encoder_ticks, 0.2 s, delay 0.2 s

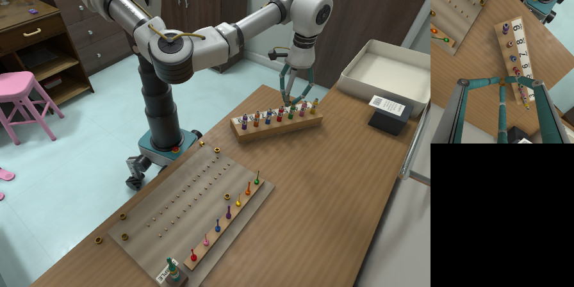R joints 71 23 -70 90 71 -101 -25, 629 -70 177, 0 0 -100, 6 100 0, 12, tips 0 -12 198, 10 6 199, -12 7 199. Torso joints 395. Base. Camera 724 -790 724, -31 60 -74, 89 45 -1
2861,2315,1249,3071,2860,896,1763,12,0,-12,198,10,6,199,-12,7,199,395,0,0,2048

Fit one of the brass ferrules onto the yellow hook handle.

2890,2121,1233,2859,2823,917,1878,0,0,0,194,-7,-5,191,7,-3,191,395,0,0,2048
